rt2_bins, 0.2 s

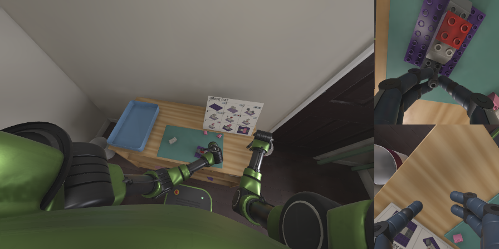R 521 -379 145, 0 0 -100, -77 64 0, 42, tips 0 -30 145, 12 29 146, -12 29 146. L 444 -111 61, 11 -7 -99, 98 20 9, 5, tips 0 10 145, 12 -13 146, -12 -11 146. Base. Camera 100 11 984, 51 10 -85, 19 -98 0

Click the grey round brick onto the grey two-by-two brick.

0 128 128 128 128 128 128 171 128 128 128 128 128 128 128 128 128 129 128 125 132 136 128 255 128 128 128 128 128 128 128 128 128 128 128 128
